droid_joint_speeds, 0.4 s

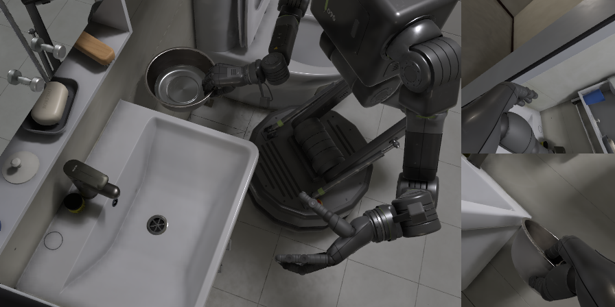R joints -4 18 -47 118 -59 -82 74, 363 -156 719, 42 -26 -87, 79 -37 49, 0, tips 16 40 124, 19 54 125, 5 50 125, -13 48 121, -28 53 108. L joints 7 30 44 127 67 -69 83, 439 395 1081, 67 -74 -1, -72 -66 23, 96, tips 15 12 123, 21 -106 124, 4 -106 125, -13 -107 122, -28 -104 102. Torso joints 250. Camera 654 541 1838, -21 -39 -90, -90 43 2

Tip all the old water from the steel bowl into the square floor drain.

[0.04, -0.22, -0.05, -0.91, -0.22, 0.00, 0.78, 1.00, 0.000, 0.000, 0.000, 0.000, -0.002, 0.001, 0.000, 0.000, 0.000, 0.000, 0.000, 0.000, 0.000, 0.000, 0.000, 0.00, 0.00, 0.00, 0.00, 0.00, 0.00, 0.00, 0.00, 0.000, 0.000, 0.000, 0.000, 0.000, 0.000, 0.000, 0.000, 0.000, 0.000, 0.000, 0.000, 0.000, 0.000, 0.000, -0.001]
